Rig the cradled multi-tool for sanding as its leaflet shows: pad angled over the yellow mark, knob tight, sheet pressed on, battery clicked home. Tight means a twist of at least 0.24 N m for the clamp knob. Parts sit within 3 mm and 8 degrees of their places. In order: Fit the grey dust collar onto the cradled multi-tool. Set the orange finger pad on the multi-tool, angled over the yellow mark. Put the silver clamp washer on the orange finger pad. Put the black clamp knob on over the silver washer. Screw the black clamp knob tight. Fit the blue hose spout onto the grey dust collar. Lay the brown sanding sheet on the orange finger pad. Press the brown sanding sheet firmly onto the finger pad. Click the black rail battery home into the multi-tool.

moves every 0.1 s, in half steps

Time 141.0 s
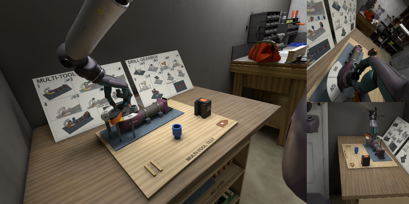C524 R460559384501600500583499556024t515526624i524566625m506565625r490543556l478542551e506464329

R502496500500500502500t500499500i500501500m500501500l500499501
R502496500500496502500t500497500i500503500m500503500r500499500
R502494500500488502500t500496500i500505500m500505500e500486492
R502490500500468500500t501494500i500506500m500509500r500499504l501499504
R504488498500444500500t501496500i500504500m501507500l501499503
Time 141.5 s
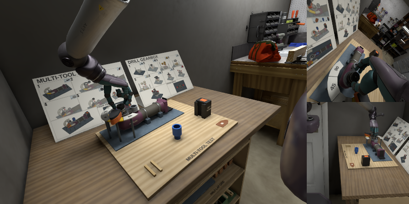C524 R460558384500600500578500563038t515520624i524573625m506573625r490541558l478540553e506461328

R504488498500408500500m501503500r500499507l501499506
R504492498500376500500
R504494498500354500500m500499500r500499505l500500504e560402489
R504498494500344500500r500500502l500500502
R504502492500340500500r500500502
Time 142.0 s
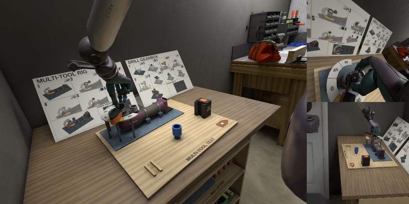C524 R460557385500600500506500600040t515519624i524574625m506574625r490540565l478539559e515445326

R506508492500342500500t500504500i500496500m500495500
R506510492500360500500
R506510494500388500500t500504500i500496500m500495500
R506508496500430502500t500503500i500496500m500495500
R504504498500466502500t500503500i500496500m500499500
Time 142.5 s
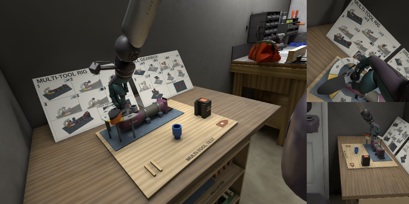C524 R460559384500600501434500575029t515524624i524569625m506568625r490540566l478539559e527439333

R502504498500492502500t500503500i500501500m500501500
R502502498500506500500t500503501i500501500m500501500e488502492
R502502498500526500500t499503501e474502478
R502500500500548500500t500504500
R502500500500578502500t500506498i499496499m500496499r500500499
